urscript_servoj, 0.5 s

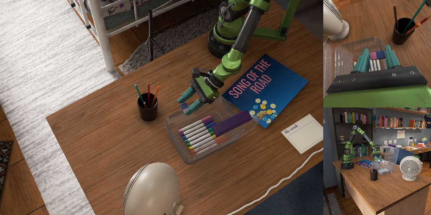R joints -48 24 -52 120 -59 28 -86, 442 -105 150, 44 -58 -68, -80 -60 1, 42. Camera 1067 -18 1172, -50 -14 -85, -23 97 -2
servoj([-0.8410, 0.4247, -0.9030, 2.0999, -1.0264, 0.4948, -1.5094])
rq_move(141)

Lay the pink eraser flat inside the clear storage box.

servoj([-0.6906, 0.5792, -0.7335, 1.8895, -0.9084, 0.4899, -1.6015])
rq_move(157)
